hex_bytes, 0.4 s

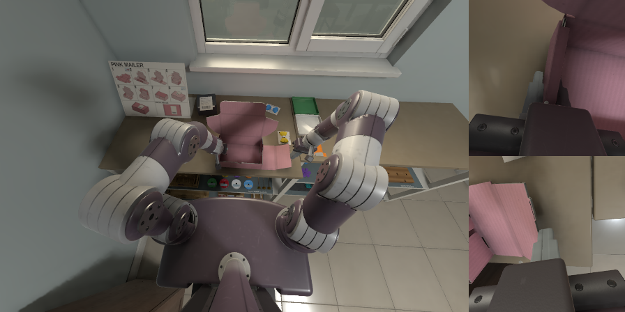R 300 704 397, -26 97 3, 96 26 -8, 0. L -82 729 445, 2 90 44, 100 1 -7, 13. Base. Camera 751, 0 87 49, 100 0 0

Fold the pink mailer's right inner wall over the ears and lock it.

8066AB7BC9668197F4FF1800800800800800800EC8800800800
